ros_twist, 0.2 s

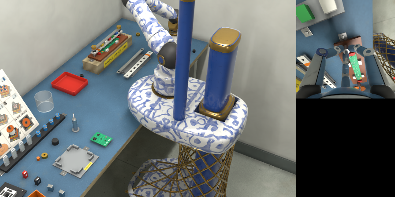R 228 -403 39, -2 -1 -100, -68 74 1, 13, tips 0 -13 146, 13 8 146, -13 7 147. Base. Camera -530 1265 1275, 37 -67 -64, -87 -48 0

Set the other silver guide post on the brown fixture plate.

twist: {linear: {x: -0.002, y: 0.003, z: 0.005}, angular: {x: 0.01, y: 0.00, z: -0.09}}
gripper: {position: 0.014}
thumb: {thumb_x: 0.000, thumb_y: -0.021, thumb_z: 0.006}
index: {index_x: 0.026, index_y: 0.010, index_z: 0.010}
middle: {middle_x: -0.025, middle_y: 0.010, middle_z: 0.010}
cmd_vel: {linear: {x: 0.000, y: 0.000}, angular: {z: 0.00}}
